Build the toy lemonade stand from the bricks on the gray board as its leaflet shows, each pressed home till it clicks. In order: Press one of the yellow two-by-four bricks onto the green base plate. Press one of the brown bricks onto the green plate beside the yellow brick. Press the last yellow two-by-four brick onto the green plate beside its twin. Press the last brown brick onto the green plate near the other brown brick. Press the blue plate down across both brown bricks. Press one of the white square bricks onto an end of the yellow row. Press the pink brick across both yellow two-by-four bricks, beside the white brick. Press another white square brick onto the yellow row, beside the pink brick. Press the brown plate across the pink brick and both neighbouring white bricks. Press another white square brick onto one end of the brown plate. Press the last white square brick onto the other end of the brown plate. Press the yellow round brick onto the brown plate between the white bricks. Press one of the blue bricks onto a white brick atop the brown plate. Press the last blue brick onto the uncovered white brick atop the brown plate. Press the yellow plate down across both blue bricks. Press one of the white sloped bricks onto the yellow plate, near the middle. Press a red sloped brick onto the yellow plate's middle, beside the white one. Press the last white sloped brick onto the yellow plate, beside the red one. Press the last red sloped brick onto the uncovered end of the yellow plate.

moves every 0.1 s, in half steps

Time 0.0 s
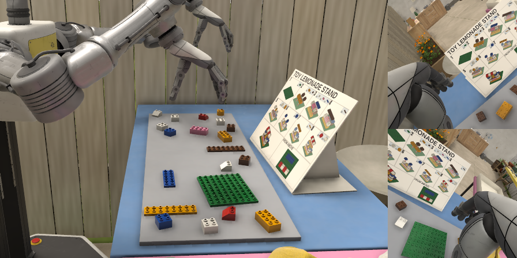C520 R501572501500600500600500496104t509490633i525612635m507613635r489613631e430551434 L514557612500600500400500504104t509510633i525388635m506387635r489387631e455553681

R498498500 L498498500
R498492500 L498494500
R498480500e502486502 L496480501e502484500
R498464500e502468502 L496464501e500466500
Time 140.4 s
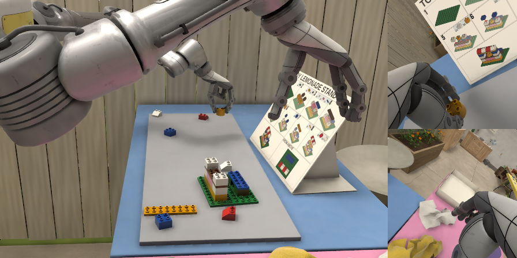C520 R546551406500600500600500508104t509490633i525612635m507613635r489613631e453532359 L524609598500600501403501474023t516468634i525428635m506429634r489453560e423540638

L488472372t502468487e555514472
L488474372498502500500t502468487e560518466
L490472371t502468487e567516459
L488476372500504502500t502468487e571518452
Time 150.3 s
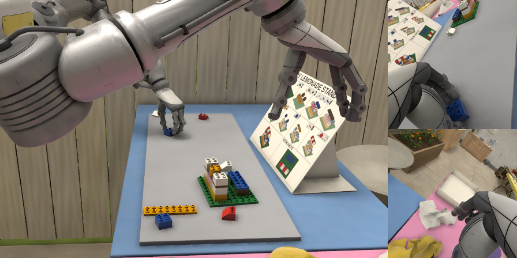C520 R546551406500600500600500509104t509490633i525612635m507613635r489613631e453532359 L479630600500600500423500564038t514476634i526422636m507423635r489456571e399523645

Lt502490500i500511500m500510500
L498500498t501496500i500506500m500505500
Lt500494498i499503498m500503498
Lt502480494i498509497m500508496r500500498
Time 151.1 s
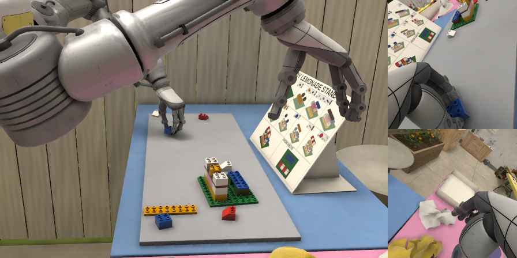C520 R546551406500600500600500508104t509490633i525612635m507613635r489613631e453532359 L479628599500600500424500565026t515470634i526429635m507428635r489456568e400521645

L523466427500516500500t503466487r500500497e545490490
L532468405500518500500t504466486r500499497
L538466393500520500500t503466486r500499497
L538468391498522500500t503466487r500499497
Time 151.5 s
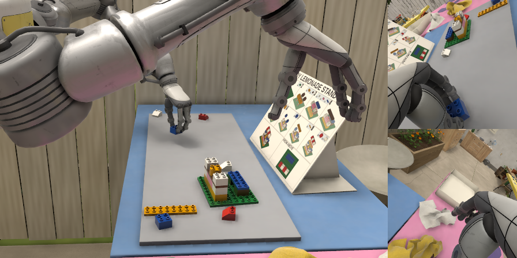C520 R546551406500600500600500508104t509490633i525612635m507613635r489613631e454532359 L486620579500600500434500575025t515470634i526429635m507429635r489456563e411521642

L537470389498522500500t503466487
L537472388500522500500t503466487r500499498
L537474388500522500500t503466487e596500452
L537474389500524498500t503466487r500499499e598494442
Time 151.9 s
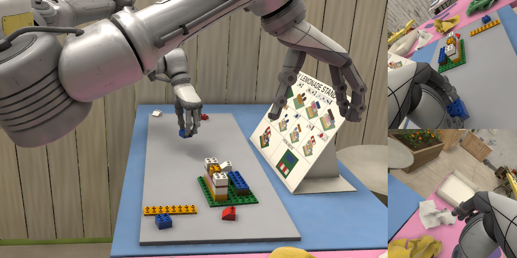C520 R546551406500600500600500508104t509490633i525612635m507613635r489613631e453532359 L495615554499600500448500585026t515470634i526429635m507429635r489454561e431522634

L537474389500522498500t503466487e596492434
L537476389500522500500t503466487e593492428
L537478389500522500500t503466487e589492421
L537480389498522498500t503466487e584492414
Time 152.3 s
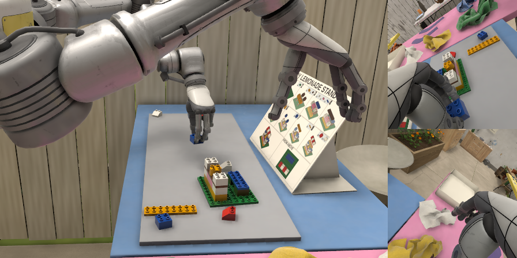C520 R546551405500600500600500508104t509490633i525612635m507613635r489613631e453532359 L502610533499600500461499592026t515470634i526429635m507429635r489454560e451520618

L538482391498522498500t503466487
L533488401500520498500t503466487
L527496418500516498500t503466487
L516506449500510498500t503466487
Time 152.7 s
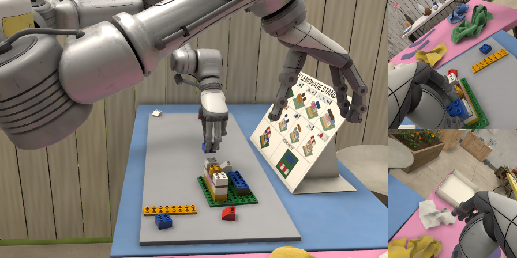C520 R546551405500600500600500508104t509490633i525612635m507613635r489613631e453532359 L511608508499600500478500597026t515470634i526429635m507429635r489454560e465521601

L507514476500506498500t503466487
L501512494t503466487
Lt503466487
Lt503466487
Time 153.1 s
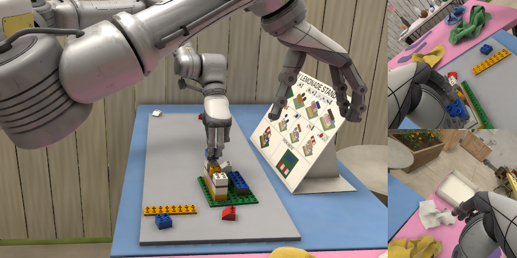C520 R546551406500600500600500509104t509490633i525612635m507613635r489613631e453532359 L513610504500600500481500598026t515470634i526429635m507429635r489454560e467523597

Lt503466487
Lt503466487
Lt503466487
L497498503t503466487
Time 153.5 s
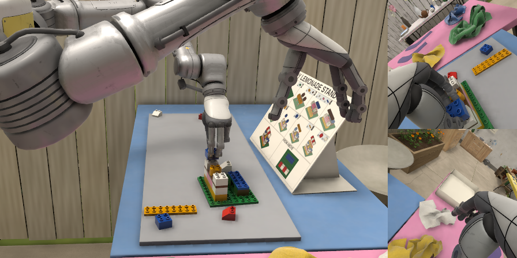C520 R546551405500600500600500508104t509490633i525612635m507613635r489613631e453532359 L513610504500600500480500598026t515470634i526429635m507429635r489454560e467523597

L497498505t503466487
Lt503466487
L497498503t503466487
Lt503466487
Lt503466487
L496500501t503466487
